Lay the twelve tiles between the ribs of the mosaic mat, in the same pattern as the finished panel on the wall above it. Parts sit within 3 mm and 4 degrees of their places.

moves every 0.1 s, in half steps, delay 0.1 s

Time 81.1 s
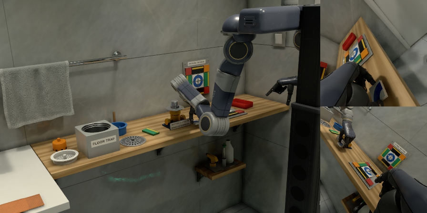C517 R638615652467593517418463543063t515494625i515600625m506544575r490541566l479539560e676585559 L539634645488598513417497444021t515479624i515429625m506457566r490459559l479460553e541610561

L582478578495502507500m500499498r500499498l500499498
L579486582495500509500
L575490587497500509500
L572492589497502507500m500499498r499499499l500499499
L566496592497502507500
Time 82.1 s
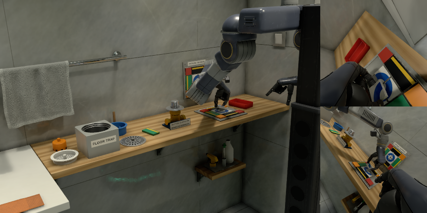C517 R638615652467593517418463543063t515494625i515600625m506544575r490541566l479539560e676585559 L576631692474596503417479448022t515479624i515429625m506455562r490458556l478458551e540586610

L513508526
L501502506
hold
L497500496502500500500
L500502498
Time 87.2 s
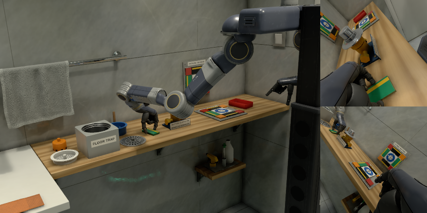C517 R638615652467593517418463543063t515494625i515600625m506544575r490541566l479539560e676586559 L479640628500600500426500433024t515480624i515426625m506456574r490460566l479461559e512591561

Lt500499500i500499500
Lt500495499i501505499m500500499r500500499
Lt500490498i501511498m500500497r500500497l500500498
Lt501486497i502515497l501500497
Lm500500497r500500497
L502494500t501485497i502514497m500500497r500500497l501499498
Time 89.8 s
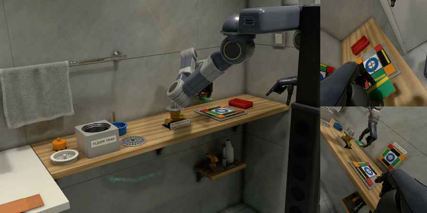C517 R638615652467593517418463543063t515494625i515600625m506544575r490541566l479539560e676585559 L552614666489599492421486441021t516478624i515428625m507455563r490457556l478458551e515586587

L585540571499506504500
L585540573499506504500
L585542573499504504500
L585542573499504504500
L583542573499506504500
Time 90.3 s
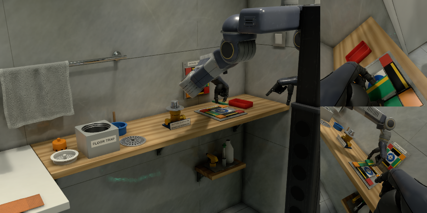C517 R638615652467593517418463543063t515494625i515600625m506544575r490541566l479539560e676585559 L575625686485598489418481445021t516478624i515428625m507455563r490457556l478458551e529582608

L574536565e578464564
L557528547500502502500
L533516529502502502500t500486497
L512506512
L498500502502500500500
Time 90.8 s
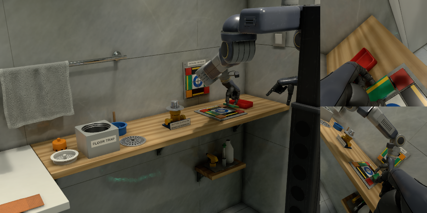C517 R639615652467593517418462543063t515494625i515600625m506544575r490541566l479539560e676585559 L591633699482598488417478448021t516478624i515428625m507455563r490457556l478458551e549574623

hold
hold
L499510496
L499520496500502500500
L500520498
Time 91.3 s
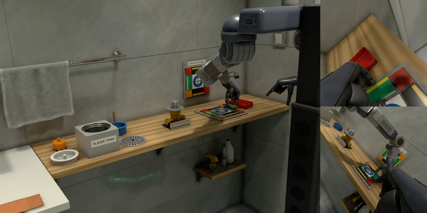C517 R639615652467593517418463543063t515494625i515600625m506544575r490541566l479539560e676586559 L591635699482598489417478448021t516478624i515428625m507455563r490457556l478458551e549574622

L500512498
L500506498
hold
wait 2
Lt500493499i501507499
Lt500499500i500499500
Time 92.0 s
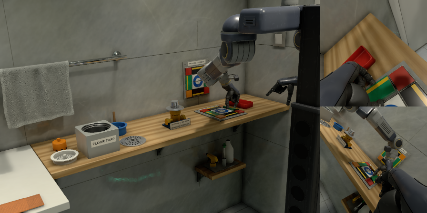C517 R639615652467593517418463543063t515494625i515600625m506544575r490541566l479539560e676586559 L591637699482598489417479449021t515478624i515429625m507455563r490457556l478458551e550575623

L497500496t500501500i500498500
L497496496t500502500i500497500
L500484498t500503500i500496500
L495472497t500504500i500496500
L475462486502492498500m500501504r500502502l500501501
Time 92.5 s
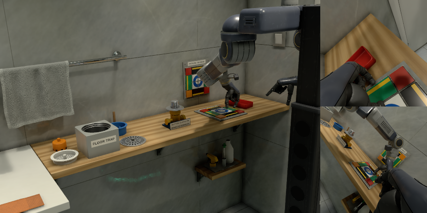C517 R639615652467593517418462543063t515494625i515600625m506544575r490541566l479539560e676586559 L590634699482598489417478449028t515482624i515424625m507455563r490457556l478458551e549574622

L451460474505484495500i500498500m500501506r500502506l500501503
L424456460507476491500m500500507r500501505l501503504
L407452451506470489500m500500506r500500503l501501506e411532428
L400452446509466490500m500500505r500500505l501500503e417532419
L400456446509466490500m500500504l500500503e433534414
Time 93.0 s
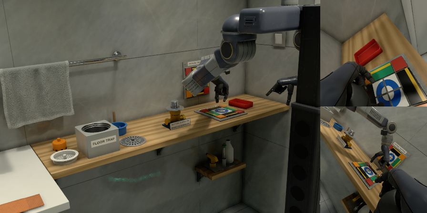C517 R638615652467593517418463543063t515494625i515600625m506544575r490541566l479539560e676585559 L570623689492599492430489429030t515484624i515423625m507456572r490459562l478460557e528582606

L400460446511466490500r500501504e449534411
L402464447511466492500r500500502l500500502
L417476455507472495500
L440486467506480497500l501500501
L471494485504490497500
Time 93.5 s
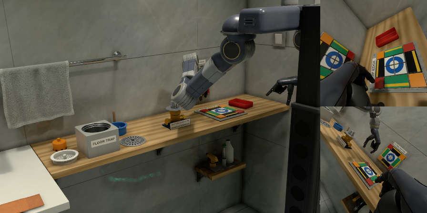C517 R638615652467593517418463543063t515494625i515600625m506544575r490541566l479539560e676585559 L547615677500600500452500412030t515484624i515423625m507456574r490460566l478460559e519591585

L493498495
hold
hold
hold
hold
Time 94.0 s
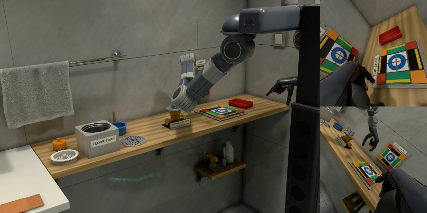C517 R638615652467593517418463543063t515494625i515600625m506544575r490541566l479539560e676585559 L546615677501600500453501412030t515484624i515423625m507456574r490460566l479461559e519591584

hold
hold
hold
hold
hold
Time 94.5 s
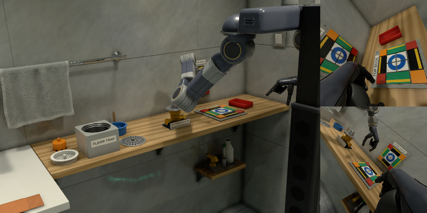C517 R638615652467593517418463543063t515494625i515600625m506544575r490541566l479539560e676585559 L546615677500600500453500412030t515484624i515423625m507456574r490460566l479461559e519591584

done
